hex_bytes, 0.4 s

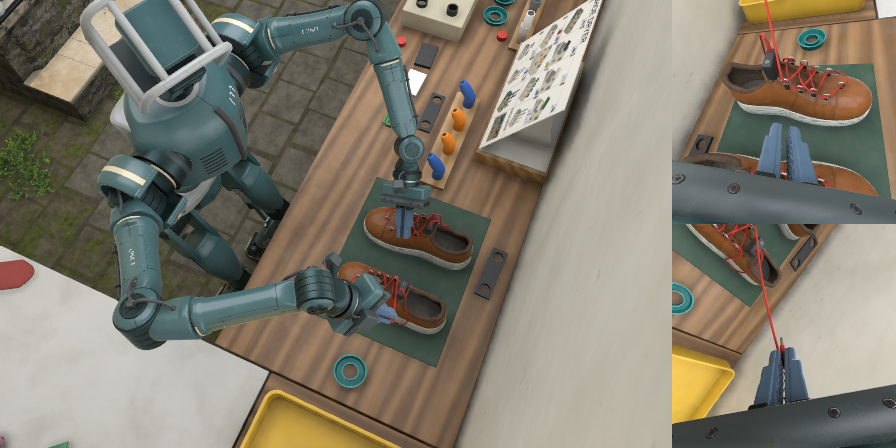R 76 1033 294, 62 79 2, 66 -54 52, 4. L 138 1247 561, -4 66 -75, -85 38 38, 8. Base. Camera 1392, -2 90 43, 100 2 0

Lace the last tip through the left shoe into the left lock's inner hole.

9B8659B489837AE651FFF800800800800800800EB4800800800
